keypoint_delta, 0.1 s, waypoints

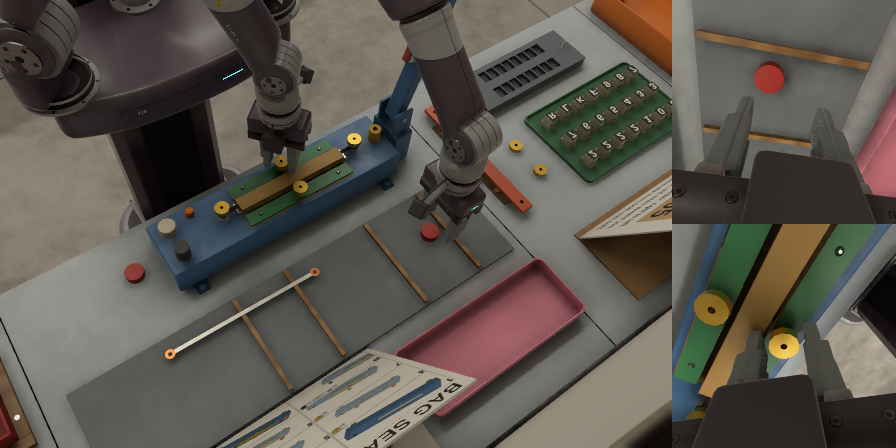R -55 888 657, -1 100 0, -97 -1 25, 34. L 217 894 543, -1 100 0, 56 1 -83, 52. Base. Camera 973, 4 86 51, 100 -5 0

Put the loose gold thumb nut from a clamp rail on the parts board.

R500500500458500496541501503 L501500500499500501498499501 B500500500
